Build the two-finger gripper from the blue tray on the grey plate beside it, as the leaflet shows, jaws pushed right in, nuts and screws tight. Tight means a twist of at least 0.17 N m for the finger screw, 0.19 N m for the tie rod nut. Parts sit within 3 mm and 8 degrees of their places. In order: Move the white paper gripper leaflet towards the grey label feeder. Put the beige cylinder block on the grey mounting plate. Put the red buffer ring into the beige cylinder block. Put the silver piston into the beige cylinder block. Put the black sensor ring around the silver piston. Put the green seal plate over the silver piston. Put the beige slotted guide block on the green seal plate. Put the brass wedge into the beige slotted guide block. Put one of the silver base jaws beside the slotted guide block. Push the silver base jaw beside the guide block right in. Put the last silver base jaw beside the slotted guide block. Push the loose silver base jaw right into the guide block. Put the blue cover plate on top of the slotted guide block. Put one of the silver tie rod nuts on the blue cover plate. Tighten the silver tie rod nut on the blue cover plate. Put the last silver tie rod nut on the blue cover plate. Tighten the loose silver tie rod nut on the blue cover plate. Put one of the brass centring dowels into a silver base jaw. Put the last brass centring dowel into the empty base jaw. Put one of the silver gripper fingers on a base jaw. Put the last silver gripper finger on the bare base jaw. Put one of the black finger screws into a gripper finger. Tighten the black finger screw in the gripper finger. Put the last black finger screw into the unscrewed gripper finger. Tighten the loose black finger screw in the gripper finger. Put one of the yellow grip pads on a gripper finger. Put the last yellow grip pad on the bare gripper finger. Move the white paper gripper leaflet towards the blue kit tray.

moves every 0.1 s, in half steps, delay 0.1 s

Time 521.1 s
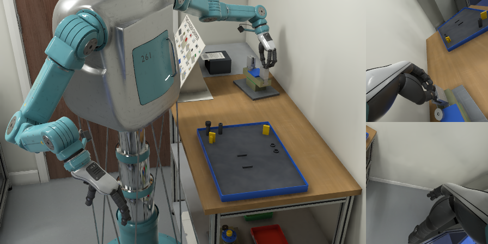C531 R445695476500600500586500449096t515488623i521606624m504606625e382675536 L584716736500600500446500584015t514468624i524438626m506438625e519648721

L500502500500472500500t501500500i500499500m501500500
L498502500502448500500t501501500m500499500
L498502500500426500500t501501500i499498500m500498500
L498500500500414498500t501502500i500498500m500498500e403512528
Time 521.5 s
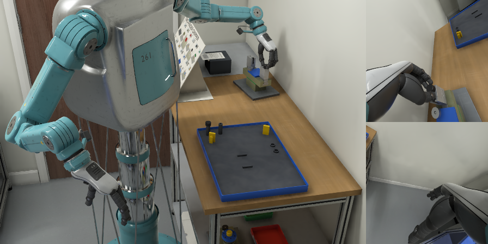C531 R445695476500600500586500449096t515488623i521606624m504606625e382675536 L584716736499600501426499567019t514470624i524436626m507436625e510651725

L500498500500410498500t500504500i500496500m500496500e417510518
L500498498498410498500t500503500i500496500e434536493
L500498498498410498500e452554472
L502498498500408498500i500499500m499500500
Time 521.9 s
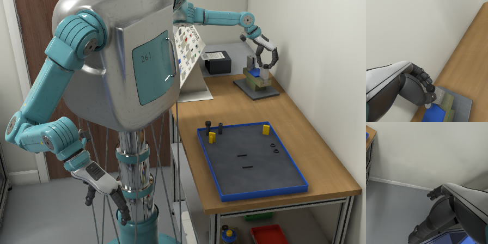C531 R445695476500600500586500449096t515488623i521606624m504606625e382676536 L584717736499600500400499509026t515473624i524432626m507432625e492656727

L502498498500404498500i500501500m500501500
L502500498500396498500
L502500498502388500500
L502500500502384500500
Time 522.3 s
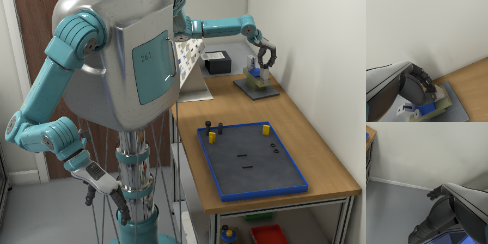C531 R445695476500600500586500449096t515488623i521606624m504606625e382675536 L584716736500600499426500433026t515473624i524432626m507433625e493671715

L502500498502384500500
L500502498500384502500
L500500498500398502500
L500500498502440502500
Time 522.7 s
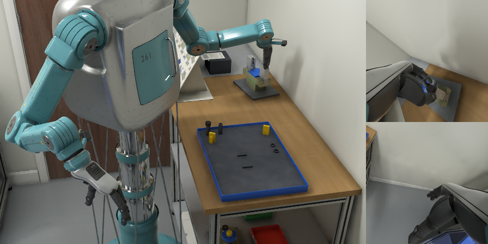C531 R445695476500600500586500449096t515488623i521606624m504606625e382675536 L584716736501600499490499401026t515473624i524433626m507433625e506675703

L500500498
hold
hold
hold
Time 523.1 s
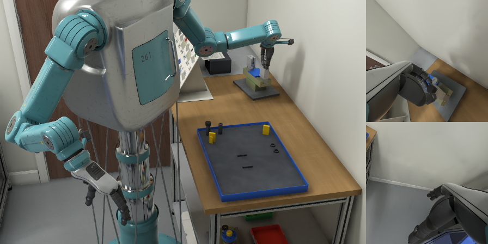C531 R445695476500600500586500449096t515488623i521606624m504606625e382675536 L584716736500600500507500400026t515473624i524433626m507433625e513675699

hold
hold
L500502500
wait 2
L500500500500502500500i500503499m500501500
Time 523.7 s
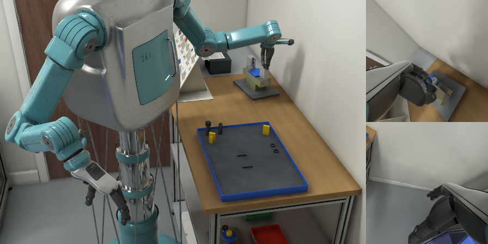C531 R445695476500600500586500449096t515488623i521606624m504606625e382675536 L584717736500600500506500400026t515473624i524433626m507433625e513675699

L500498500500508500500t500496500i500507499m500505500
L500498500500516500500i500506500
L500500500500530500500t500496500m500505500
L500502500500562500500t501495499i499502499m499503499
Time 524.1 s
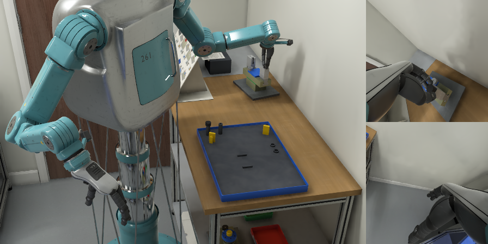C531 R445695476500600500586500449096t515488623i521606624m504606625e382675536 L585716736500600500494500400018t515471624i524438626m507437626e510675700

L498502500500594500500t502481494i498509497m499509496
L498500502498608500500t503471488i498514494m499513493e411480570
L498500502498612500500t502472488i498515494m499514493
L500500502500612500500m500513494
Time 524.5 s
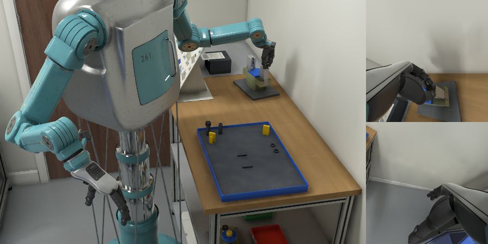C531 R445695476500600500586500449096t515488623i521606624m504606625e382675536 L584717736499600500428499430014t516468624i524439625m506438625e494672713

L500500502500610500500t501474489i497513495
L500500502498602500500t501476490m500512494
L500500502498594500500t501478491i497511496m499512495
L499500504498590500500t501480492i498510496m499511495
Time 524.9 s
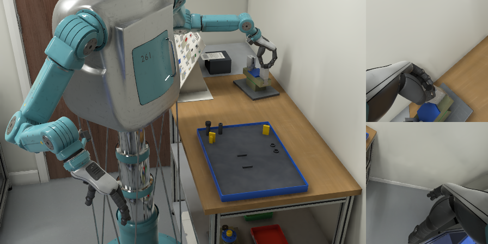C531 R445695476500600500586500449096t515488623i521606624m504606625e382675536 L584717736499600500400499498014t515468624i524439625m506438625e490659726

L499500504498588500500t501481493i498510497m500510496
L501500504500588500500
L502500502500586500500
L502500500500586500500t500482493
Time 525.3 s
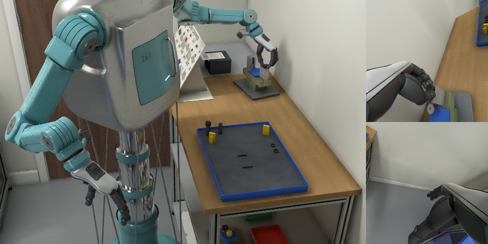C531 R445695476500600500586500449096t515488623i521606624m504606625e382675536 L584717736500600501418500558014t516468623i524439625m507438625e503654726

L502500500498572502500
L502498502500540502500
Lt501479493
hold
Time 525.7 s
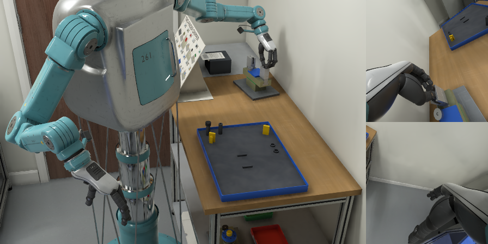C531 R445695476500600500586500449096t515488623i521606624m504606625e382675536 L584717736500600500442500581015t515468623i524439625m507438625e516650723

hold
hold
hold
Lt500481493m499509496
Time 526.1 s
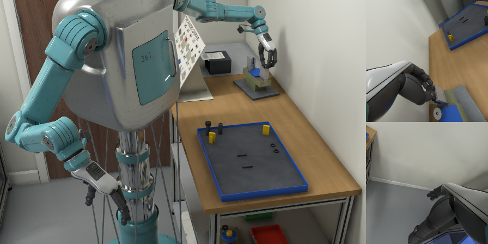C531 R445695476500600500586500449096t515488623i521606624m504606625e382675536 L584717736500600500442500581015t515468624i524439625m506438625e516649723

L500498500
Lt500482494i499509497
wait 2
L500498500500486500500t500489497i499505498m500505498
L500498500500468500500t500498500i499501500m500501500
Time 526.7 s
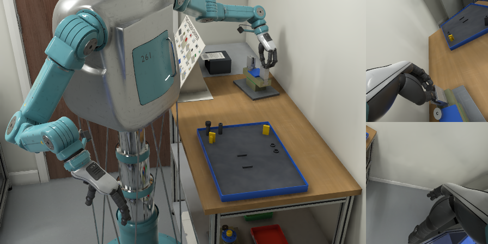C531 R445695476500600500586500449096t515488623i521606624m504606625e382675536 L584717736500600500442500581015t515468624i524439625m506438625e516649723

L498500500500440500500t500501500i500499500m500499500
L498500502500416500500t501501500i500498500m500499500e401514529
L496500501500406498500t501501500i500497500m500498500
L498498498498408498500t501502500i500497500m500498500e427528500
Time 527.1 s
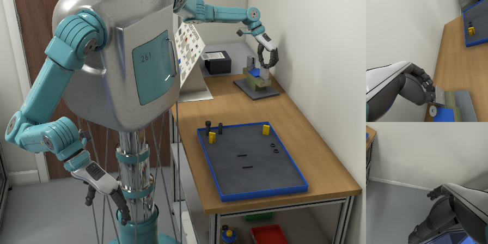C531 R445696476500600500586500449096t515488623i521606624m504606625e382676536 L584716737499600501410499544019t514470624i525437625m506436625e496653729

L501500496498410498500m500497500e448554474
L502500498500408498500
L502500500500406500500t500501500i499498500e488556457
L502500500500400500500t500501500
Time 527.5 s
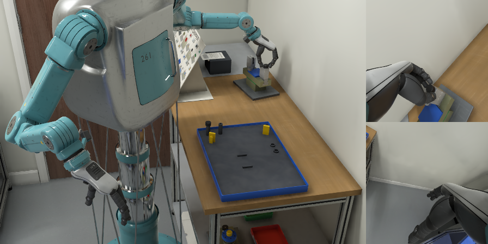C531 R445695476500600500586500449096t515488623i521606624m504606625e382675536 L584716736500600500401500488023t515472624i524435625m506433626e489660725

L500502498500392500500t500502500
L500502498502386500500
L502502498502382502500
L502502498500382502500
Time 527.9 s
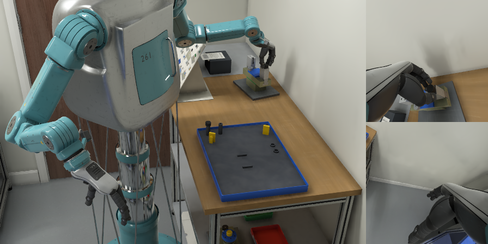C531 R445695476500600500586500449096t515488623i521606624m504606625e382675536 L584716736501600500445500416026t515474624i523433625m506433626e500675708

L503500496500384502500
L501500496502414502500e582488455
L499500496502458502500
hold
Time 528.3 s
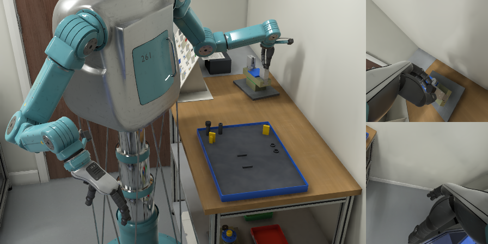C531 R445695476500600500586500449096t515488623i521606624m504606625e382675536 L585716736501600500512500401026t515474624i523433625m506433626e515674698

hold
hold
hold
hold
